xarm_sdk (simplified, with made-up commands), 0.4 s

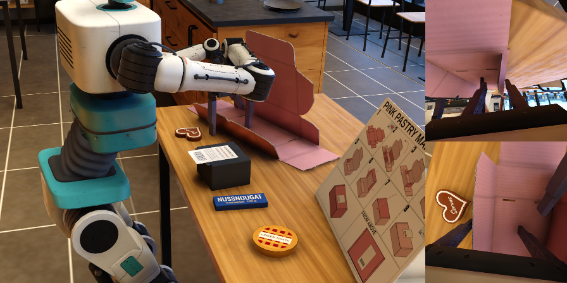R 432 66 816, -1 0 -100, 99 13 -1, 126. L 541 156 849, 14 -84 -53, 97 22 -9, 52. Base. Camera -295 -1344 1511, 39 82 -43, 91 -42 1
right.set_servo_cartesian([432.4, 65.7, 815.6, -179.2, 0.0, 97.6])
right.set_gripper_position(839)
left.set_servo_cartesian([541.4, 156.2, 848.6, -170.2, 57.6, 111.2])
left.set_gripper_position(346)
base.move(0.0, 0.0, 0.0)

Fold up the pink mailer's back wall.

right.set_servo_cartesian([432.6, 64.3, 806.5, -177.1, 0.0, 97.7])
right.set_gripper_position(850)
left.set_servo_cartesian([531.5, 153.0, 836.7, -176.7, 57.9, 101.7])
left.set_gripper_position(334)
base.move(-0.1, -0.1, 0.0)
